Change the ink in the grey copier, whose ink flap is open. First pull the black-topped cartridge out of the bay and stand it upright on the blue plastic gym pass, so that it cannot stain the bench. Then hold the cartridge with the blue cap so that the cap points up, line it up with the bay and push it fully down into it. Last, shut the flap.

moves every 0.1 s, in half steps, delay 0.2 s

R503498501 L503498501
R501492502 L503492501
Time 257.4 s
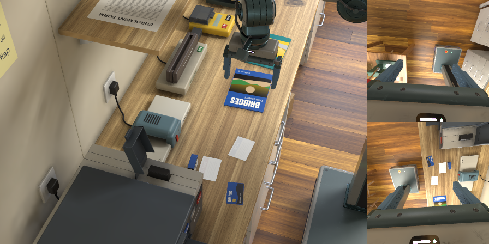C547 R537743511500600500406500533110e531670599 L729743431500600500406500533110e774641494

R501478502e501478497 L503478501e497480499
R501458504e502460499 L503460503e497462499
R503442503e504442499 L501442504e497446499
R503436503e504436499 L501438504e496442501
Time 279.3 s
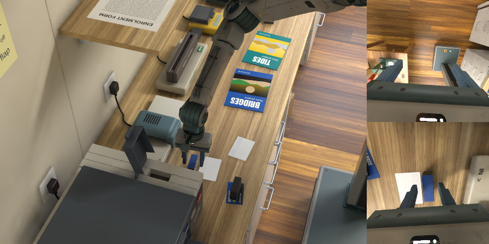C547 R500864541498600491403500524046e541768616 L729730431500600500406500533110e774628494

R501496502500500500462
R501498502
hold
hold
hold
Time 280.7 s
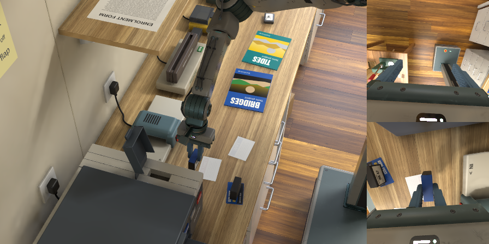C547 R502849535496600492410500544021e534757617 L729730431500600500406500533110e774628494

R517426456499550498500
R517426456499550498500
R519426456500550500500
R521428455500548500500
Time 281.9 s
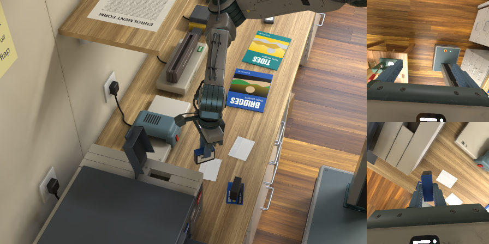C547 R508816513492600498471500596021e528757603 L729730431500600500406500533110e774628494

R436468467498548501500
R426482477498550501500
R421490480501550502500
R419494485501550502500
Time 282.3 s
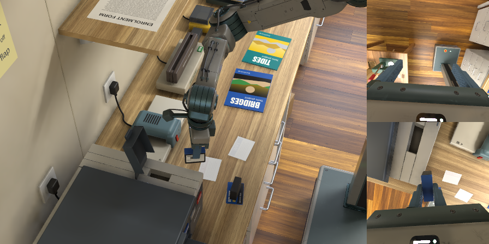C547 R499810507492600500498500600021e529763594 L729730431500600500406500533110e774628494

R419498485501546502500
R420504481501540502500
R425512477501532502500
R437516475501520502500
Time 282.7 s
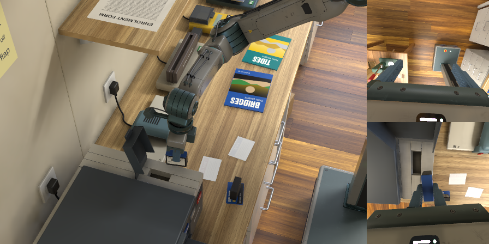C547 R485810504492600502524500597021e530767583 L729730431500600500406500533110e774628494

R455516479
R475510488499504503500
hold
R498498501
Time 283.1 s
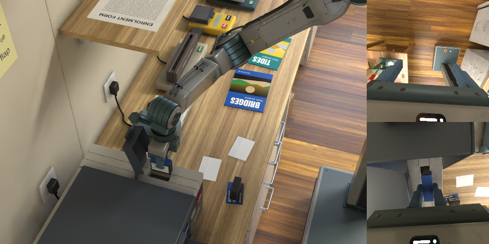C547 R476813500492600503533499594021e531770573 L728730431500600500406500533110e774628494

hold
hold
hold
R500508500
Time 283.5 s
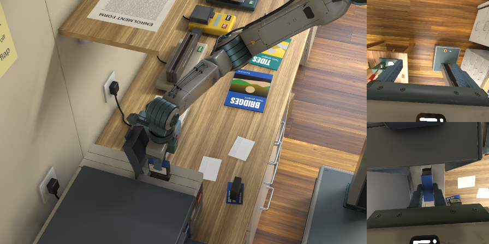C547 R476813500492600503533500594021e531770573 L729730432500600500406500533110e774628495

R499518498
R500528500
R501532502
R501534502
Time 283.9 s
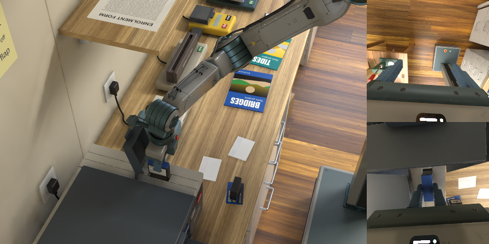C547 R476816500492600503533500594021e532771572 L729730431500600500406500533110e774628494

R503532501
R503528501
R503522501
R503514501
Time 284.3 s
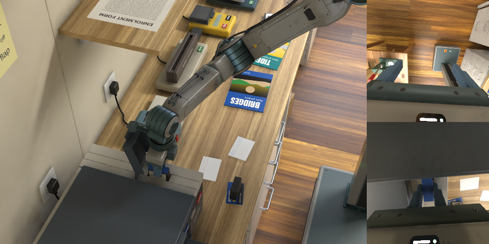C547 R475822500492600503533500594021e533773571 L729730431500600500406500533110e774628495

hold
hold
hold
hold
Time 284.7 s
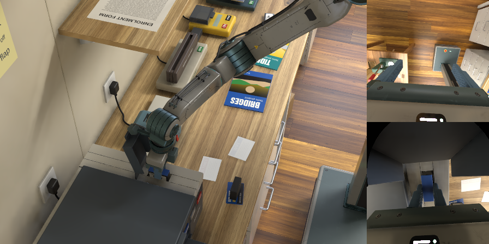C547 R475823500491600503533501594021e534774571 L729730432500600500406500533110e774628494

R503502501502500499539
hold
hold
hold
hold
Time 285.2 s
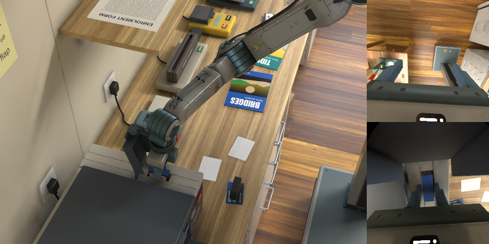C547 R476824499492600503533500594048e534774571 L729730431500600500406500533110e774628494

R501496504
R501494504
R503482503
R503466501
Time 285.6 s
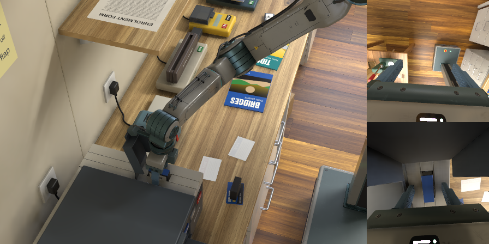C547 R475824500492600503533500594060e534774571 L729730431500600500406500533110e774628495

R503442501
R501424502498500501540
R501410502
R499406503
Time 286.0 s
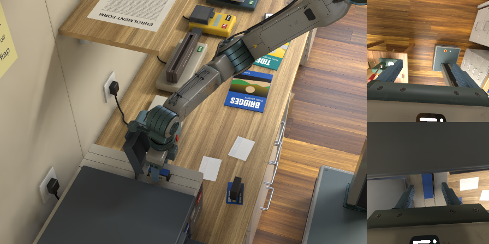C547 R475817500492600503533500594060e532772572 L728730431500600500406500533110e774628494

R488408508502500506500
R471414514506500513500
R448428522511500526500
R432442530515500537500
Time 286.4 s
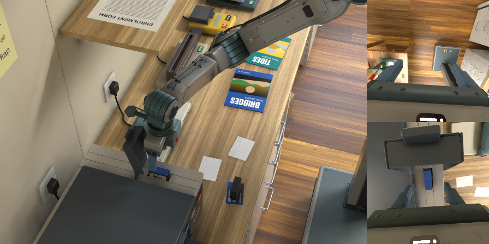C547 R473803500489599504533500594092e528766573 L729730432500600500406500533110e774628495

R421456534515500544500
R421468535515500544500
R430478530513500538500
R445486525510500530500
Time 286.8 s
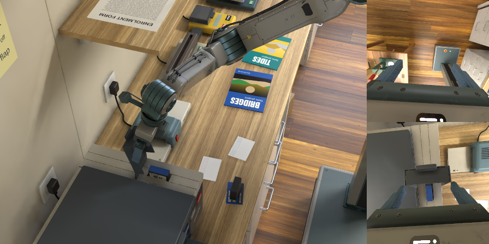C547 R462795505468594511533500594100e527764573 L729730431500600500406500533110e774628494

R465490516509500520500
R484494508
hold
hold
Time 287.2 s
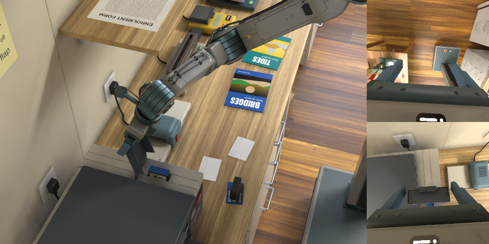C547 R454793508456589516533500594100e527764573 L729730432500600500406500533110e774628495

hold
hold
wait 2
R503496503
hold
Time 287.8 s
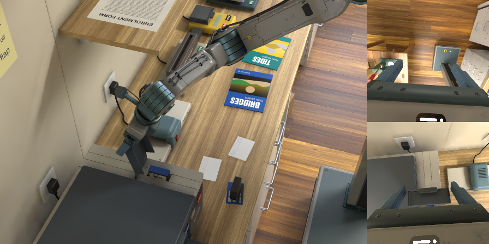C547 R454793508456588516533499594100e527765573 L729730431500600500406500533110e774628495

hold
R503498503498500501483
hold
hold
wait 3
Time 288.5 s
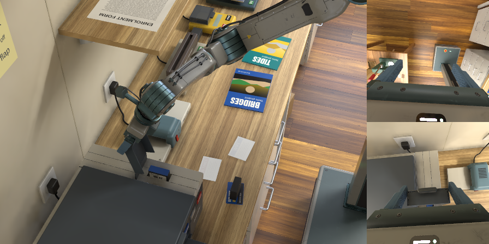C547 R454794508455588516533500594085e527764574 L729730431500600500406500533110e774628495

R505494502
R515492499499500498500
R530490494499500496500
R554488486498500494500
R578492475497498492500
R591502471497498491500
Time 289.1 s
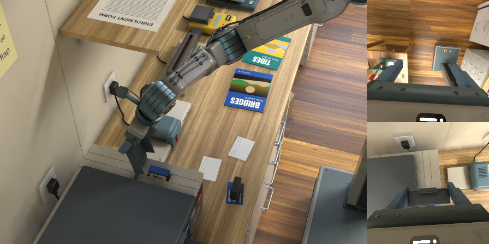C547 R456793507456589515533500594085e527765574 L728730431500600500406500533110e774628495

R597514469496500489500
R593528470496500489500
R588544472494500489500
R579558477496498489500
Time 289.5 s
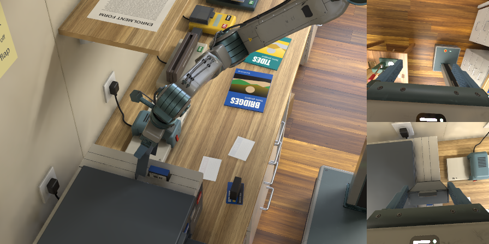C547 R469795502461591514533500594085e530769574 L728730431500600500406500533110e774628495

R568570481496500489500
R552572486496500489500
R539568491497500491500
R524558496497498492500
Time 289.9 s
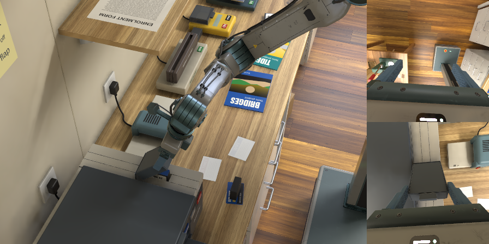C547 R481805498466593512533500594085e535776573 L728730431500600500406500533110e774628495

R515550499498500494500
R509540501498500494500
R505534502
R504522505
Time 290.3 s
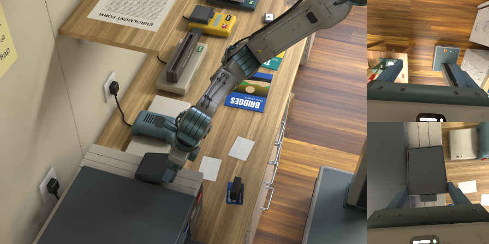C547 R484814497469594511533500594085e539780572 L729730431500600500406500533110e774628495

hold
hold
hold
hold
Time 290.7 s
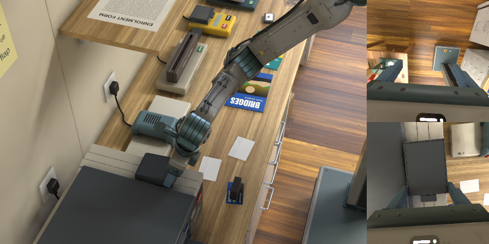C547 R485818497470595510533500594085e539781573 L729730431500600500406500533110e774628495

R501496504500500500513
hold
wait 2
R501494504
R503484503
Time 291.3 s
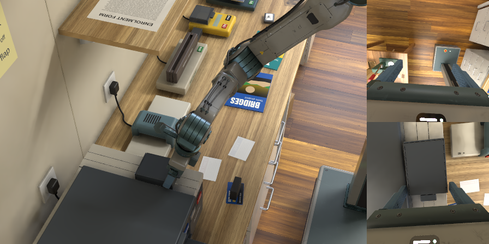C547 R485818497471595510533500594098e539781573 L729730431500600500406500533110e774628495

R513470506
R541462522
R576460537
R609464554
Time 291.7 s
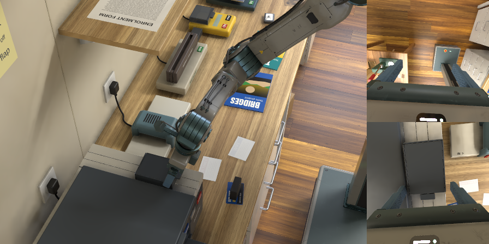C547 R486816498470595510533500594098e538780574 L729730431500600500406500533110e774628494

R626470560
R631476563
R624480561
R601484548
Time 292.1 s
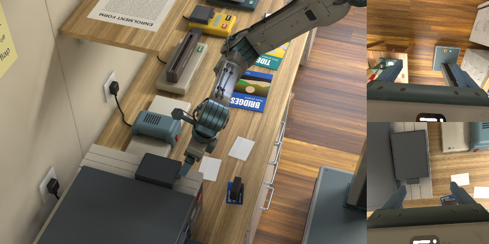C547 R502811505470595510533501594098e538777588 L729730432500600500406500533110e774628495

R573488534
R543492521
hold
hold
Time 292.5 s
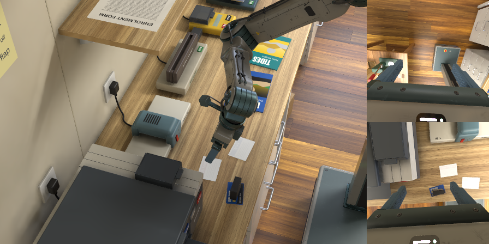C547 R517808513470595510533500594098e538774596 L729730431500600500406500533110e774628494

R503498503499500498500
hold
hold
hold
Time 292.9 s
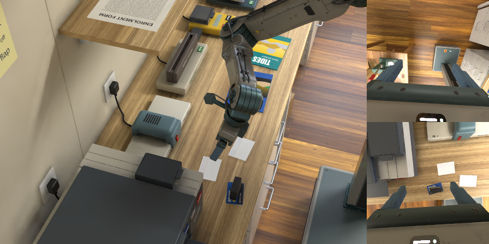C547 R518808514471595510533500594098e537774597 L729730431500600500406500533110e774628494

hold
hold
hold
hold
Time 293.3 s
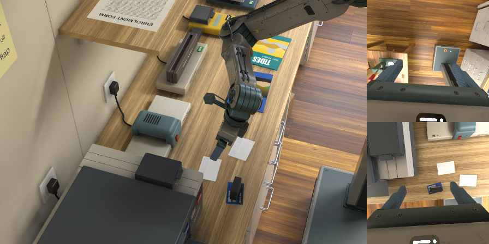C547 R518808514471595510533500594098e537774597 L729730431500600500406500533110e774628494

hold
hold
hold
hold
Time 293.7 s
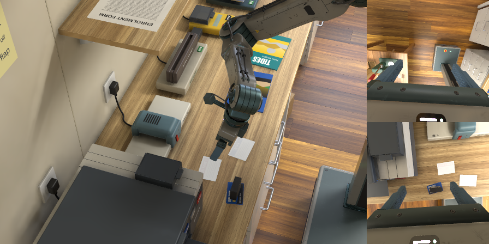C547 R518808514471595510533500594098e537774597 L729730431500600500406500533110e774628494

done
